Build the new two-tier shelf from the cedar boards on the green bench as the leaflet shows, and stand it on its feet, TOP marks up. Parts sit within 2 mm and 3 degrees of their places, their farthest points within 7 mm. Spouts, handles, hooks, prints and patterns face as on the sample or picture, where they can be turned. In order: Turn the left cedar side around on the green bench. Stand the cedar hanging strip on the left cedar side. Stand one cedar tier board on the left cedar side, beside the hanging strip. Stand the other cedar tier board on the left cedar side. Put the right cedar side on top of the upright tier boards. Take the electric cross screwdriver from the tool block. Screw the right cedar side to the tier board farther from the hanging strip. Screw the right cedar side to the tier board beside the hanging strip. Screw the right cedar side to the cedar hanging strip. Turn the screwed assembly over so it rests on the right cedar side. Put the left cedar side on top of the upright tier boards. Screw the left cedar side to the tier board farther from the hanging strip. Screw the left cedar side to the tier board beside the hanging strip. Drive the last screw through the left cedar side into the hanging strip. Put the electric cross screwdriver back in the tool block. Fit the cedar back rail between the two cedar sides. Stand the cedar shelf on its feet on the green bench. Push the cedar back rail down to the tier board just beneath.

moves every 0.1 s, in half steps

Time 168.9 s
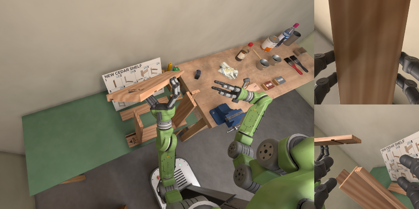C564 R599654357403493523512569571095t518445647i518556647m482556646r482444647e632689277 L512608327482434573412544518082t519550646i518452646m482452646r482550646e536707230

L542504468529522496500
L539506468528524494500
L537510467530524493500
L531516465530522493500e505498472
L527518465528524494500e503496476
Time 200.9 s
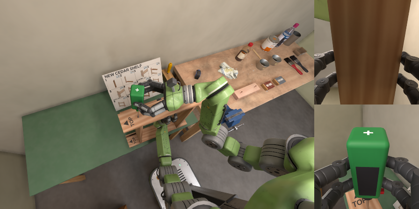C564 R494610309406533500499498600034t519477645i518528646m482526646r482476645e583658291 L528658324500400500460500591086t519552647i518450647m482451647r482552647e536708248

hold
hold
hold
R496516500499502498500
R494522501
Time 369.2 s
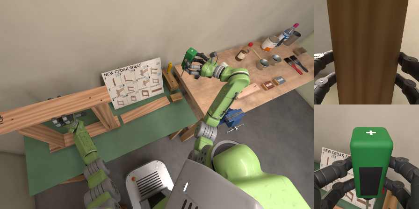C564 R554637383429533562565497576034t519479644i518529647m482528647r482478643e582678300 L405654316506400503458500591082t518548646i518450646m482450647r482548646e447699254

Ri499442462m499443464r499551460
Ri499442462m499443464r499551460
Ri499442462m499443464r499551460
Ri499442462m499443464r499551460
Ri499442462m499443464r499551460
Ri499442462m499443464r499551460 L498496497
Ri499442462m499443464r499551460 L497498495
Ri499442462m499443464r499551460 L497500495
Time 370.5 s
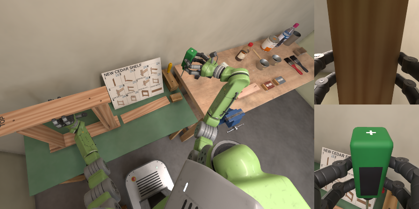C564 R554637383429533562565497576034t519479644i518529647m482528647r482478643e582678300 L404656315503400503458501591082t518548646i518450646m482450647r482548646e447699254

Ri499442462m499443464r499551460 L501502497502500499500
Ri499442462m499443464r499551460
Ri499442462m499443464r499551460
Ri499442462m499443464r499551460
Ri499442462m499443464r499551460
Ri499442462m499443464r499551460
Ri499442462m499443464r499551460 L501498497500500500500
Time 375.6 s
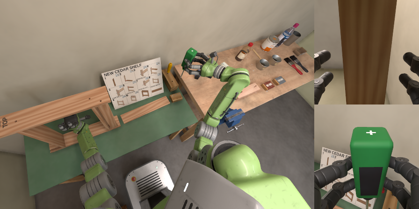C564 R554637383429533562565497576034t519479644i518529647m482528647r482478643e582678300 L404668315501400501458500591104t518560647i518440647m482440647r482560647e444695259

R501504497i499442462m499443464r499551460
R501526502i499442462m499443464r499551460
R503550505500502500500i499442462m499443464r499551460
R505576509500504500500i499442462m499443464r499551460
R505594513500504500500i499442462m499443464r499551460
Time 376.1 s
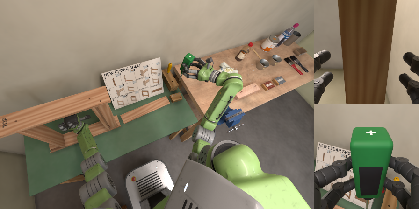C564 R555648385430533563566497575034t519479644i518529647m482528647r482478643e580684296 L404668315501400501458500591104t518560647i518440647m482440647r482560647e444695259

R506604515500504500500i499442462m499443464r499551460
R506604515500506500500i499442462m499443464r499551460
R507606512500506500500i499442462m499443464r499551460
R507604512500504500500i499442462m499443464r499551460
R505602513500504500500i499442462m499443464r499551460
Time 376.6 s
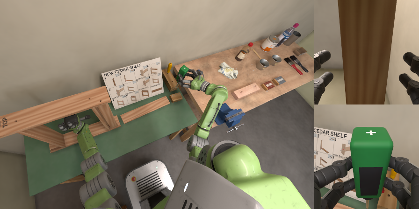C564 R557680390433533566570497572034t519479644i518529647m482528647r482478643e576696286 L404668315501400501458500591104t518560647i518440647m482440647r482560647e444695259

R505602513500504500500i499442462m499443464r499551460
R504602511500504500500i499442462m499443464r499551460
R501594509500504500500i499442462m499443464r499551460
R498576504i499442462m499443464r499551460
R497550499i499442462m499443464r499551460
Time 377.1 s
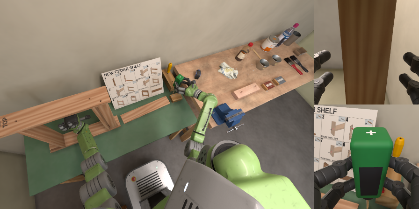C564 R557703393435533568571497570034t519479644i518529647m482528647r482478643e573702280 L404668316501400501458500591104t518560647i518440647m482440647r482560647e444695259

R501522497i499442462m499443464r499551460
R501504497i499442462m499443464r499551460
R501496497i499442462m499443464r499551460
Ri499442462m499443464r499551460
Ri499442462m499443464r499551460
Ri499442462m499443464r499551460
R499494498i499442462m499443464r499551460
R500494500i499442462m499443464r499551460
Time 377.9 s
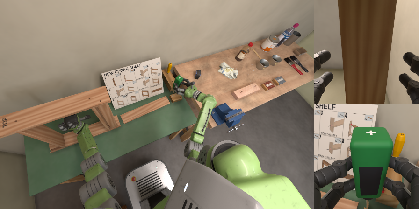C564 R557706393435533568572497570034t519479644i518529647m482528647r482478643e573703280 L404668315501400501458500591104t518560647i518440647m482440647r482560647e444695259

Ri499442462m499443464r499551460
Ri499442462m499443464r499551460
Ri499442462m499443464r499551460
Ri499442462m499443464r499551460
R502502492i499442462m499443464r499551460
R505508488i499442462m499443464r499551460
R505512488i499442462m499443464r499551460
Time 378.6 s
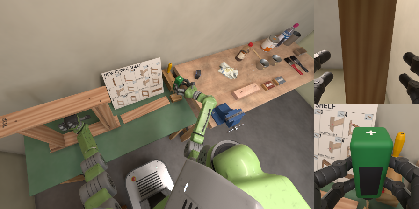C564 R557707393435533568572497570034t519479644i518529647m482528647r482478643e573703279 L404668315501400501458500591104t518560647i518440647m482440647r482560647e444695259

R502510492i499442462m499443464r499551460
R500510496i499442462m499443464r499551460
R499510498i499442462m499443464r499551460
R499508498i499442462m499443464r499551460
R499510498i499441462m499443464r499551460
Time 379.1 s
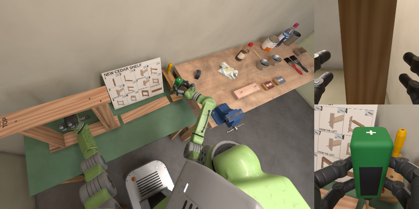C564 R558710392435533568572497570034t519479644i518529647m482528647r482478643e573704278 L404668315501400501458500591104t518560647i518440647m482440647r482560647e444695259

R499512498498500501500i499441462m499443464r499551460
Rt500538478i499441462m499443464r499551460
Ri499441462m499443463r499551460
Ri499441462m499443464r499551461
Ri499441462m499443464r499551461
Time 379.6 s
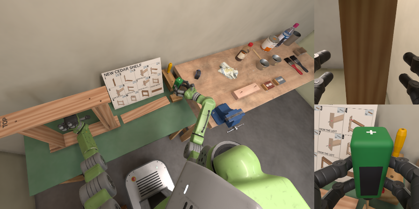C564 R558710392435532568572497570034t519479644i518529647m482528647r482478643e573704278 L404668315501400501458500591104t518560647i518440647m482440647r482560647e444695260

Ri499441462m499443464r499551461
Ri499441462m499443464r499551461
Ri499441462m499443464r499551461
Ri499441462m499443464r499551461
Ri499441462m499443464r499551461
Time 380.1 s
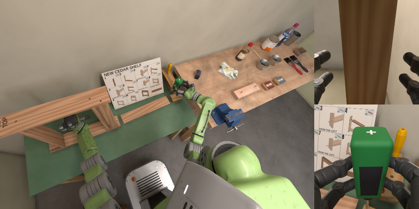C564 R558710392435532568572497570034t519479644i518529647m482528647r482478643e573704278 L404668315501400501458500591104t518560647i518440647m482440647r482560647e444695260

Ri499441462m499443464r499551461
Ri499441462m499443464r499551461
Ri499441462m499443464r499551461
Ri499441462m499443464r499551461
Ri499441462m499443464r499551461
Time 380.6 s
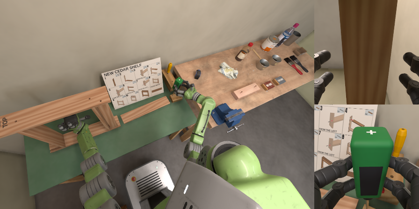C564 R558710392435532568572497570034t519479644i518529647m482528647r482478643e573704278 L404668315501400501458500591104t518560647i518440647m482440647r482560647e444695260

Ri499441462m499443464r499551461
R501494497i499441462m499443464r499551461
R501480497
R501466497i499441462m499443463r499551460
R500458496
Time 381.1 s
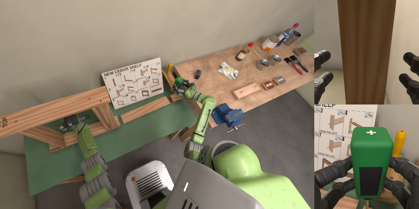C564 R558707393435533568572498570034t519479644i518529647m482528647r482478643e573703279 L404668316501400501458500591104t518560647i518440647m482440647r482560647e444695259

R500450496
R498442497
R477432500502494503500
R454424504505486504500
R431426508506480506500
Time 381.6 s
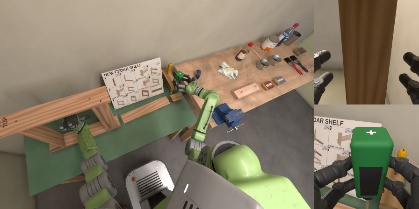C564 R553691393431531565568498573034t519479644i518529647m482528647r482478643e573700283 L404668315501400501458500591104t518560647i518440647m482440647r482560647e444695259

R416436508507478508500
R410440505508478509500
R409438503510476508500
R408438498510476508500
R410440493509478507500e482486541
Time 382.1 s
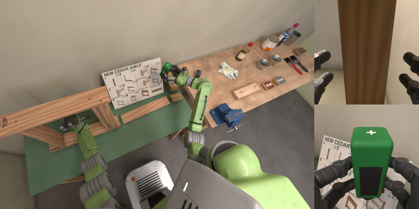C564 R531677395418523553553497584034t519479644i518529647m482528647r482478643e570695293 L404668316501400501458500591104t518560647i518440647m482440647r482560647e444695259

R410442488508478505500
R410440488509478507500
R409442484508478505500
R409444479508480505500
R408444478509480504500
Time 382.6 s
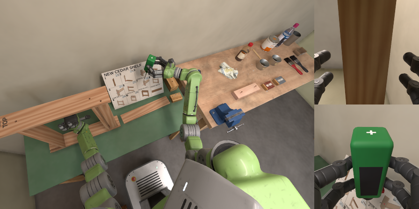C564 R503660391407515535534493594034t519479644i518529647m482528647r482478643e564690302 L404668316501400501458500591104t518560647i518440647m482440647r482560647e444696259

R410444477508482502500
R409444472508482502500
R410446470508484502500
R411448467510484501500
R410448465510486501500
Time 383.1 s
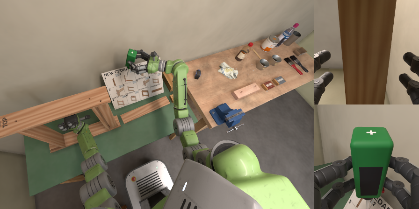C564 R480648385403512521520487597034t519479644i518529647m482528647r482478643e553683309 L404668315501400501458500591104t518560647i518440647m482440647r482560647e444696259

R411448464509488499500
R410450462511488498500
R411450460511490498500
R411452460511492498500
R413452459511492498500
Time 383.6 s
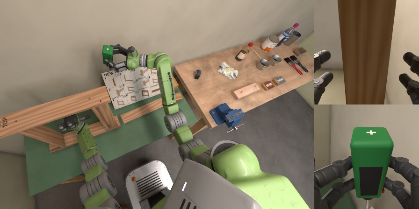C564 R453634374401512511508477597034t519479644i518529647m482528647r482478643e540674312 L404668315501400501458500591104t518560647i518440647m482440647r482560647e444696259

R414452456511494498500
R414454453510496497500
R414454453508498498500
R416452452508500498500
R415454450508502498500
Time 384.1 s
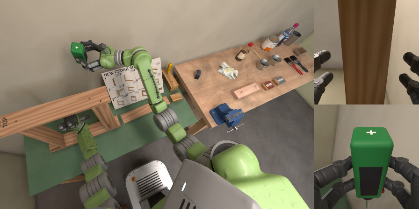C564 R429622362401514507503469595034t519479644i518529647m482528647r482478643e525664311 L404669315501400501458500591104t518560647i518440647m482440647r482560647e444696259

R417454447507502496500e438464486
R418454444505504497500
R422454442502504496500
R422456439500504496500
R426456434498506497500
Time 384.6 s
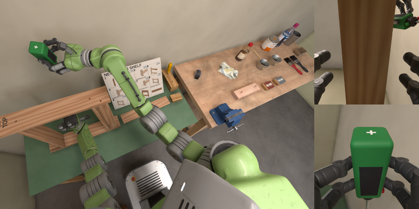C564 R405610348402517510503466594034t519479644i518529647m482528647r482478643e510653305 L404669315501400501458500591104t518560647i518440647m482440647r482560647e444696259

R429458431495506496500
R433460426491506496500
R438462423489506497500
R442466418488504495500
R446466413485504495500
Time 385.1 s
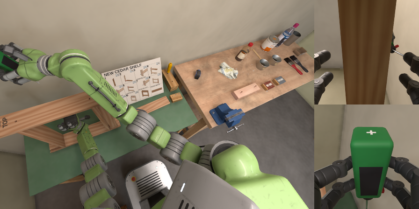C564 R386601328403523512506474596034t519479644i518529647m482528647r482478643e497639293 L404669315501400501458500591104t518560647i518440647m482440647r482560647e444696259

R452468410481504495500
R456474405478502494500
R464480403477502493500
R470488406477502493500
R482510434484502496500
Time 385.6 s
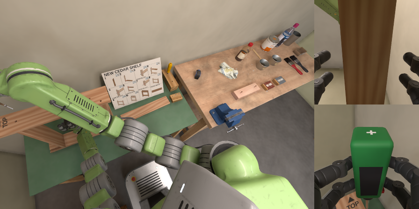C564 R373596303405531509507493599034t519479644i518529647m482528647r482478643e490626280 L404669315501400501458500591104t518560647i518440647m482440647r482560647e444696259

R494528466492500498500
R503526489
hold
hold
hold
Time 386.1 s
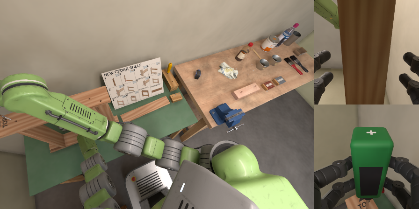C564 R372600298406532508507496600034t519479644i518529647m482528647r482478643e490628277 L404669316501400501458500591104t518560647i518440647m482440647r482560647e444696259

hold
hold
hold
R509498499
hold
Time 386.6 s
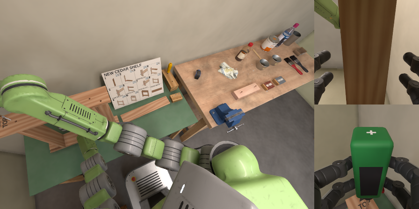C564 R372601298406532508507496600034t519479644i518529647m482528647r482478643e490629277 L404669315501400501458500591104t518560647i518440647m482440647r482560647e444696259

hold
hold
R502510496
R498522497501500502500
R499526498
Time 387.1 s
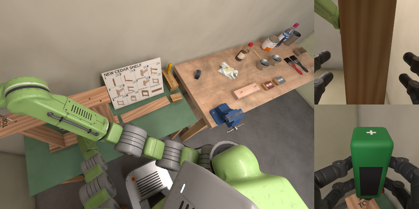C564 R372603298406532508507496600034t519479644i518529647m482528647r482478643e490631277 L404668315501400501458500591104t518560647i518440647m482440647r482560647e444696259

R502522499e497526502
R504522500 Le495490508
R506522499
R504520500
R500522500501500497500
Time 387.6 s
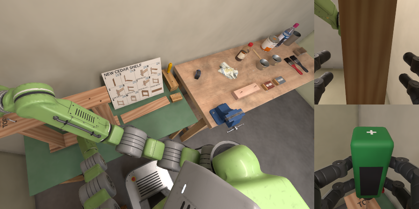C564 R372607298405530508507496600034t519479644i518530647m482528647r482478643e490637277 L404668315501400501458500591104t518560647i518440647m482440647r482560647e444695259

R497524502
hold
hold
hold
Rt499538478i500441460r500551461
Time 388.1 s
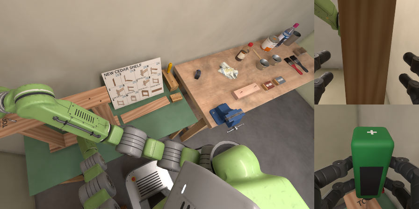C564 R371610298405532508507496600034t519479644i518530647m482528647r482478643e490637277 L404669315501400501458500591104t518560647i518440647m482440647r482560647e444695260

hold
hold
R508498498
R507500500
hold
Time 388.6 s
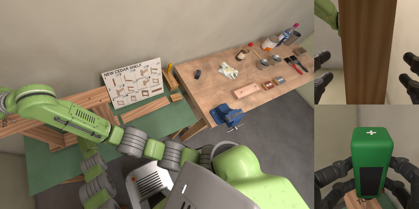C564 R372610298406532508507495600034t519479644i518530647m482529647r482478643e490638277 L404668315501400501458500591104t518560647i518440647m482440647r482560647e444695259

R503504501
R502506499
hold
R502508499
R500508500
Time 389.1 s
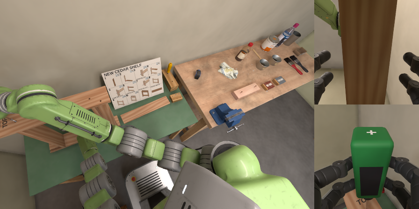C564 R372610298405531508507496600034t519479644i518530647m482529647r482478643e490638277 L404668315501400501458500591104t518560647i518440647m482440647r482560647e444695259

R500510500500500496500 L502498499
R500510500
R500512500
R500514500
hold
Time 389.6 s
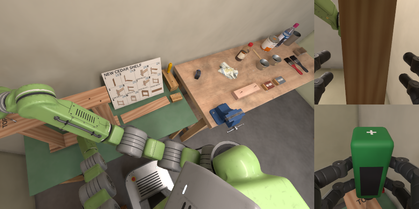C564 R372610298406532508506495600034t519479644i518530647m482529647r482478643e490637277 L404668315501400501458500591104t518560647i518440647m482440647r482560647e444695260

R498516501
R497518502
R497520502
R497522502
R497524502
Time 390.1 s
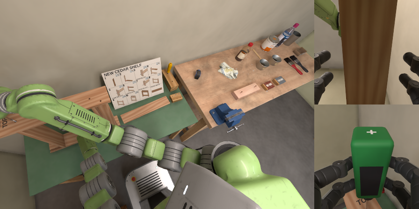C564 R371611298405532507506496600034t519479644i518530647m482529647r482478643e490638278 L404668315501400501458500591104t518560647i518440647m482440647r482560647e444695260

R497524502500502496500
hold
R496522500
hold
hold
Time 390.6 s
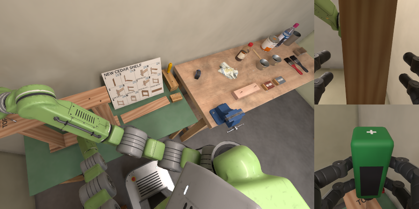C564 R371611298406532508507496600034t519479644i518530647m482529647r482478643e490637277 L404668315501400501458500591104t518560647i518440647m482440647r482560647e443695260

hold
hold
R495536503500500496500
R490552503499500494500r500550462
R487562505498502492500i500441459m500442460r500549468
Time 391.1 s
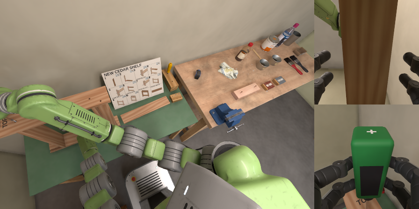C564 R371611298405531507506496600034t519479644i518530647m482529647r482478643e490638278 L404668315501400501458500591104t518560647i518440647m482440647r482560647e444695260

R482572506498502489500
R481574507
R479574508
R479574508
R479576508
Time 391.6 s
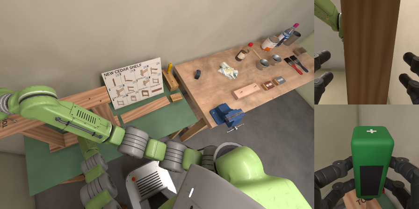C564 R371612298405531507506495600034t519479644i518530647m482528647r482478643e490638278 L405668315501400501458500591104t518560647i518440647m482440647r482560647e443694260

hold
hold
R481576507
hold
hold
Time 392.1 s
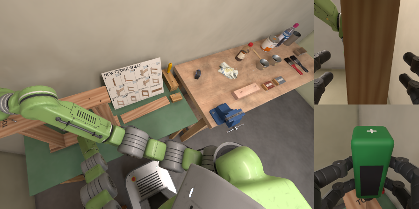C564 R371612298405531507506495600034t519479644i518530647m482528647r482478643e490638278 L405668315502400501458500591104t518560647i518440647m482440647r482560647e443694260

R481574507
hold
hold
hold
hold
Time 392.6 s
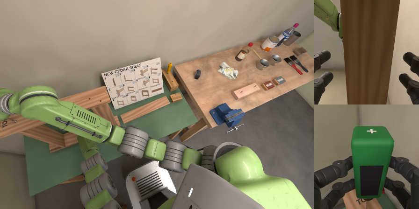C564 R371613298405531507506495600034t519479644i518530647m482528647r482478643e490638278 L405668315502400501458500591104t518560647i518440647m482440647r482560647e443695260

hold
R487568505
R490568506
hold
hold
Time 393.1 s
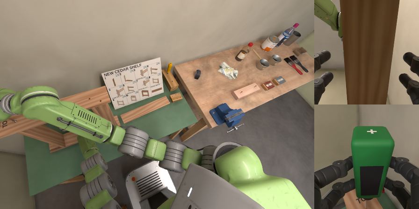C564 R372613298405531507506495600034t519479644i518530647m482528647r482478643e490639278 L405668315501400501458500591104t518560647i518440647m482440647r482560647e443695260

hold
R486566504
R486566504
R484566505
R485566506
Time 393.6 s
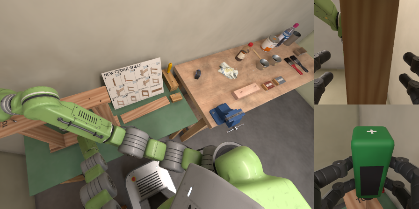C564 R372614298405531507506495600034t519479644i518530647m482528647r482478643e490640278 L405668315501400501458500591104t518560647i518440647m482440647r482560647e443695260

R485566506
hold
R484566505
hold
hold
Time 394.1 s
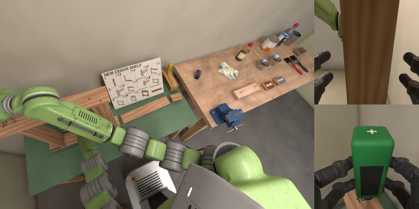C564 R372614298405531507506495600034t519479644i518530647m482528647r482478643e490640278 L405668315501400501458500591104t518560647i518440647m482440647r482560647e443695260

hold
hold
hold
hold
R487564505
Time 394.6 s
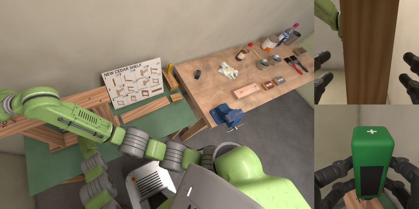C564 R371615298405531507505495600034t519479644i518530647m482529647r482478643e490640278 L405668315501400501458500591104t518560647i518440647m482440647r482560647e443695260

R489566504
hold
R487566505
hold
hold
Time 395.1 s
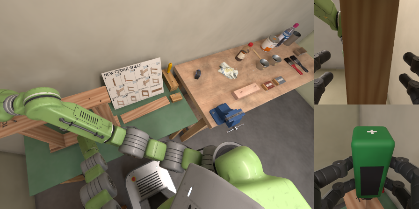C564 R372615298405531507505495600034t519479644i518530647m482529647r482478643e491641278 L405668315501400501458500591104t518560647i518440647m482440647r482560647e443694260

R484566505
hold
hold
hold
R487566505
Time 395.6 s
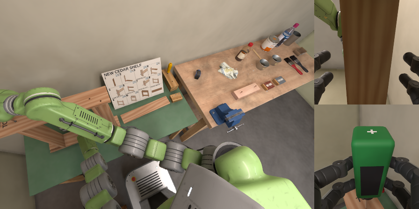C564 R372615298405531507505495600034t519479644i518530647m482529647r482478643e491641278 L405668315501400501458500591104t518560647i518440647m482440647r482560647e443695260

hold
hold
R484564505
hold
hold
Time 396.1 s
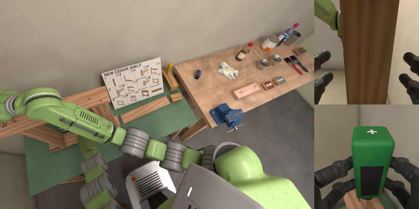C564 R372616298405531506505495600034t519480644i518530647m482529647r482478643e491641278 L405668315501400501458500591104t518560647i518440647m482440647r482560647e443695260

hold
hold
hold
R487564505
R489566504
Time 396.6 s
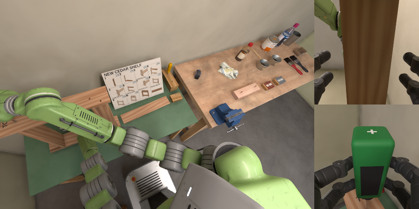C564 R372616298405531506505495600034t519480644i518530647m482529647r482478643e491642278 L405668315501400501458500591104t518560647i518440647m482440647r482560647e443695260

R489566504
hold
hold
hold
R484566505
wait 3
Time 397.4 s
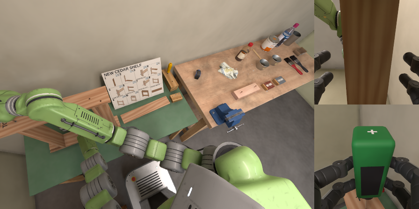C564 R372616298405531506505495600034t519480644i518530647m482529647r482478643e491642278 L405668315501400501458500591104t518560647i518440647m482440647r482560647e443694260

hold
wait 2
R493544504497504490500
R501518502498504492500
R505478501498506497500
R513440506
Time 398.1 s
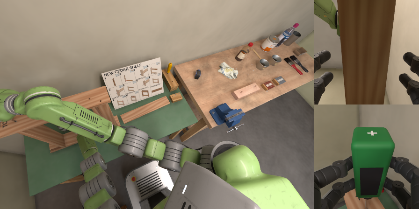C564 R372615299406533507506496600034t519479644i518530647m482528647r482478644e491642278 L403669316501400501458500591104t518560647i518440647m482440647r482560647e443695260

R532418530497512499500m500443460r500550466
R550426557496518500500
R557460580493524500500
R557482589490524499500
R553504594490522499500
